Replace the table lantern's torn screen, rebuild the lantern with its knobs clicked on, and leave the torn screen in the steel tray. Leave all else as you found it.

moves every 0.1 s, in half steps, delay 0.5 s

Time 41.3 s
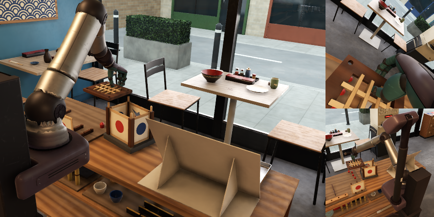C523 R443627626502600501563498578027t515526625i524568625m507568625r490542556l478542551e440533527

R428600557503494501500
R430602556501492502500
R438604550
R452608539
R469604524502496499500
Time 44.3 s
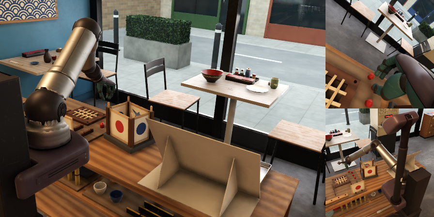C523 R434645634503600504560495580020t515530624i524565626m506565626r490541566l478539560e435541535

R607478408502506499500
R607490408499508498500
R605496409499508498500e523472447
R588508424
R565518442502504499500
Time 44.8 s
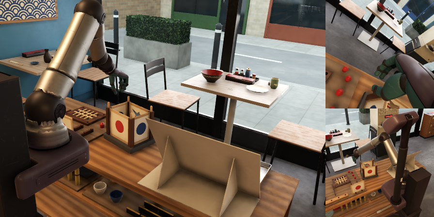C523 R454630618504600506564493577021t515529625i523565626m506565626r490540566l479539559e442526519

R534518466
R516510483
R504502494
hold
hold
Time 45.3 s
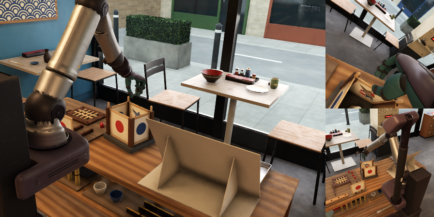C523 R476630599506600506567492574021t515529625i523565626m506565626r490540566l479539559e446521509

hold
R499518498
R496536497
R496552497
R498554496500502500500t500506500i500494500m500494500
R499542498
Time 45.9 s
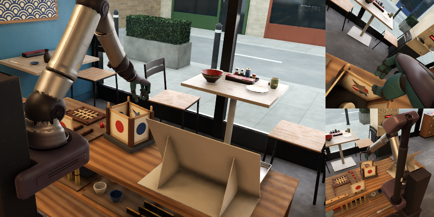C523 R478631597506600506568491573021t515529625i523565626m506565626r490540566l479539559e446521509

R501526497t500506500i500493500m500494500
Rt500506499i500493499m500494499
Rt500505500i500493500m500494500
Rt500505500i500494500m500494500
Rt499500500i500498500m500497500
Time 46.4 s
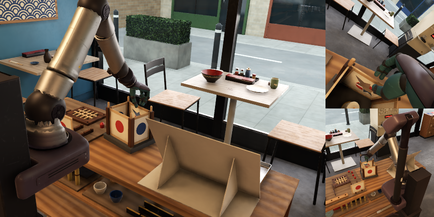C523 R478641597506600506568492573012t515533625i523560626m506560626r490540566l479539559e445525515

Rt500504498i499497498m500499498r500500499
Rt501509496i499496497m500497497r500500497l500500497
hold
Rt501509497i499495498r500500497
R501494497r500500497l501501498
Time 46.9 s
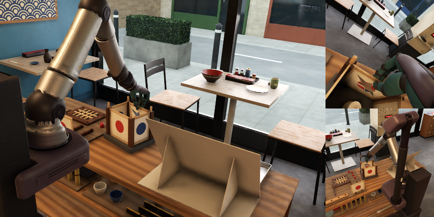C523 R478642597506600506568491573001t515537625i524554626m506554626r490540566l479539559e446525516

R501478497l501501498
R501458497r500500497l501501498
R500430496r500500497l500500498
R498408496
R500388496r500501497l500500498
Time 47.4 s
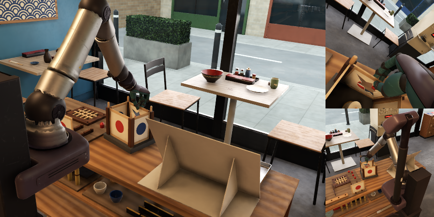C523 R478642597506600506568491573000t515539624i524554625m506554625r490540562l479540556e446525516

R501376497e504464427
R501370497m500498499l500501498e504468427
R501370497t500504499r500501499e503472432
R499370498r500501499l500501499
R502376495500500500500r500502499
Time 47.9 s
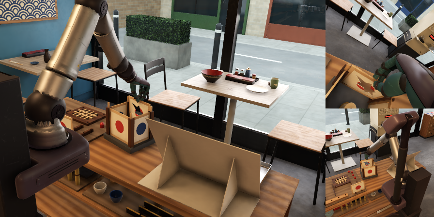C523 R478628597506600506568491572000t516542623i523552625m506552624r490540558l479540553e444519507

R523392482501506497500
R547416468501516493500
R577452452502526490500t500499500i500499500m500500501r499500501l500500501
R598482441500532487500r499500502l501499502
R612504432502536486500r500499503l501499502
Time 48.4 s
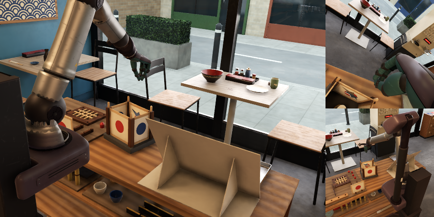C523 R478601597506600506568491573000t515543623i523552625m506552624r490542556l478542551e443513493

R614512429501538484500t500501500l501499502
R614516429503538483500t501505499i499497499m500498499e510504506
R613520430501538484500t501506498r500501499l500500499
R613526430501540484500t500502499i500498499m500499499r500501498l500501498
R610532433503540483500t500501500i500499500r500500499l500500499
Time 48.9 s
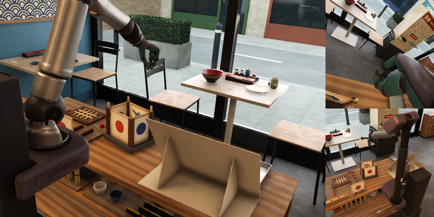C523 R496591587515599505580484557000t515541623i524551625m506552625r490542558l479541553e440510488

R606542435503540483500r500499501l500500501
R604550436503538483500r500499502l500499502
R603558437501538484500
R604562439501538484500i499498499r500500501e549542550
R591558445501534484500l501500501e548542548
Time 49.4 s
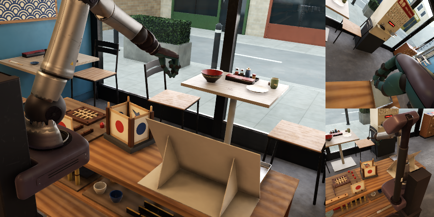C523 R518596574526597501590475535000t515542623i524551625m507552624r490542558l478541552e443512491

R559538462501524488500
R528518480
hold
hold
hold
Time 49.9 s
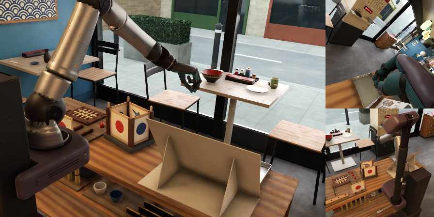C523 R540607561536593493593465509000t515541624i523551625m507552624r490541560l478540554e451519500

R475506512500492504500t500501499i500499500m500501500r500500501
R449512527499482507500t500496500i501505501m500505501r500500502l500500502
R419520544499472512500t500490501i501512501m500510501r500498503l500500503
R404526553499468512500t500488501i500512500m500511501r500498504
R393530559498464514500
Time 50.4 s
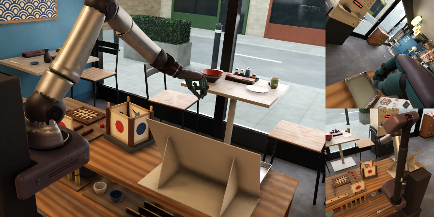C523 R544610559538592491592462504000t515541624i523551625m507552624r490541560l479540555e453521503

R390530562499464516500t500496500l500500502
R389530560499462516500r500501501
R390530562499462516500r500501501l500499501e493496499
R390530562499462516500
R390532562499462516500
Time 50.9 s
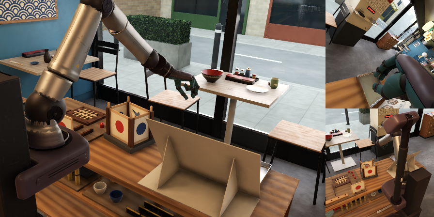C523 R528614568533594497593469521018t515530624i524563625m507563625r490539564l479540558e449519502

R390532562499464516500
R390530562499464516500
R392530561499464516500
R396530560499462516500
R416536547500466513500e515518522
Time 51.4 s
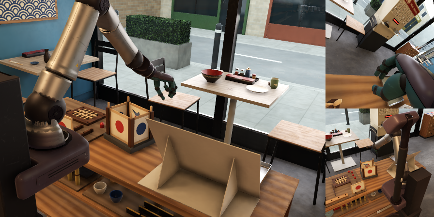C523 R502622583521598504585480549020t515529624i524564625m507564625r490540566l479539559e447518502

R441536533499474512500
R468526516499484507500
hold
hold
hold
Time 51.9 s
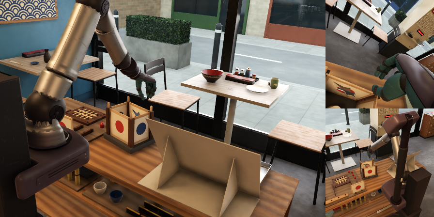C523 R482628595510599506573489568020t515529624i524564625m507564625r490540566l479539559e447520507

R501500497
hold
R501510497
R496526497
R496542495
R496554497
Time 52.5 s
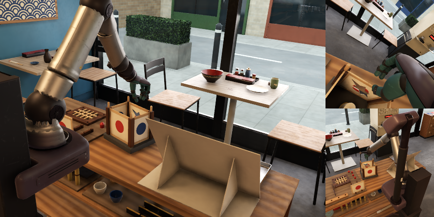C523 R478632597506600506568491573020t515529624i524564625m507564625r490540566l479539559e449522508

R498548496t500505500i500495500m500494500
R500534496
R501516497t500505500i500495500m500494500
Rt500504500i500495500m500494500
Rt500504500i500495500m500494500
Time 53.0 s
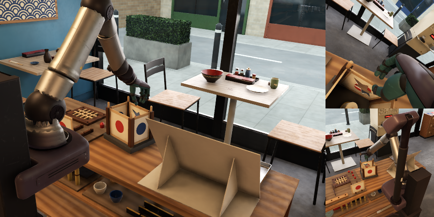C523 R477638597506600506568491573020t515529624i524564625m507564625r490540566l479539559e449524512

Rt500504500i500494500m500494500
Rt500505500i500494500
Rt500502499i500499499
Rt500506497i499498498m499496497r500500499
Rt501509497i499497498m499495497r500500497l501500497
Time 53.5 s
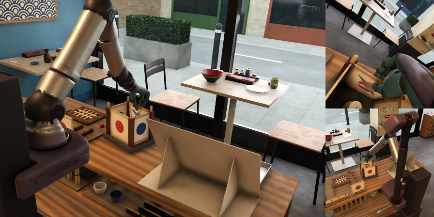C523 R477642597506600506568491573005t515536624i524556626m507555626r490540566l479539559e449526515

Rt501509497
Rr500500497
R500496496r500500497l501500498
R500486496l500500498
R498474496r499500497l500500498
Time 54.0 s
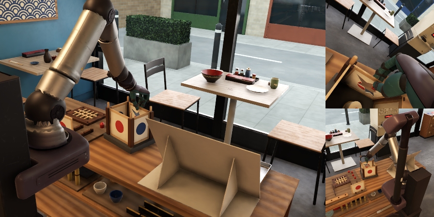C523 R477642597506600506568491573000t515537624i524553625m506553626r491540565l479539558e449526515

R499456498r499500497l500500498
R499440498
R501420497r500501498l500501498
R500408496
R500404496
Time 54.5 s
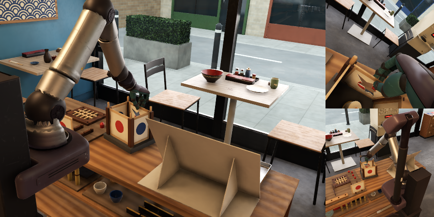C523 R477640597506600506568491573000t515538624i524553625m506553626r490540560l479539554e449525514

R499410498r500501499l500501499
R501438497
R501466497
Rr500501499l500501499
hold
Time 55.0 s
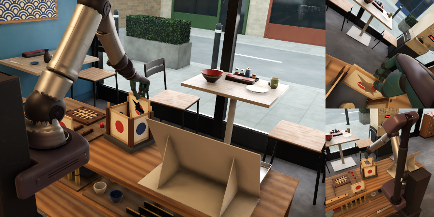C523 R477623597506600506568491573000t515538624i524553625m506553626r490541557l478540552e447519505

hold
R501482497
R501462497
R501436497e502488468
R498418496
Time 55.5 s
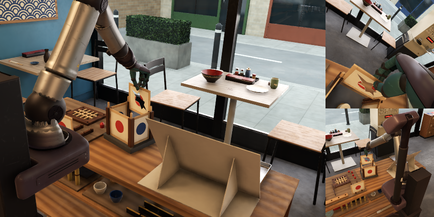C523 R477617597506600506568491573000t515538624i524553625m506553626r490542556l478542551e446517500

R500404496
R504398494
R523406484501506497500
R548422470501516493500
R577454452502526490500
R597482439502532486500
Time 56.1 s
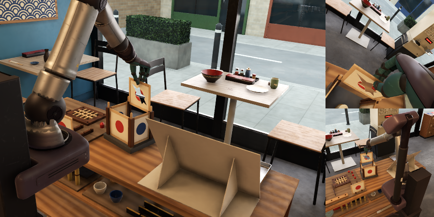C523 R477607597506600506568491573000t515538624i524553625m506553626r490542556l478542551e446514494

R609504431502536486500e499498494
R615512431501538484500e504502500
R614516429501540484500e510504506
R614520429501540484500
R611526431503540483500
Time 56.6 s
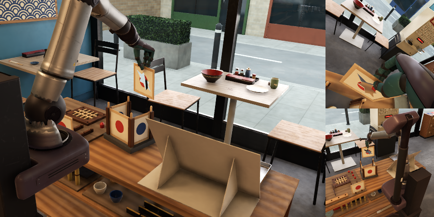C523 R488591591512599506576487564000t515538624i524553625m506553626r490542556l478542551e442511488

R610534433503538483500
R609542436503538483500
R605550438501538484500
R604556439501538484500e544534545
R601562438500538482500e550540547
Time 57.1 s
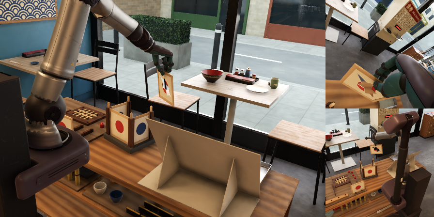C523 R510594578523597502588478543000t515538624i524553625m506553626r490542556l478542551e444512489

R601564438502540481500e555548549
R601564438502540481500
R602564439503538483500
R602562439503538483500
R602562439503538483500
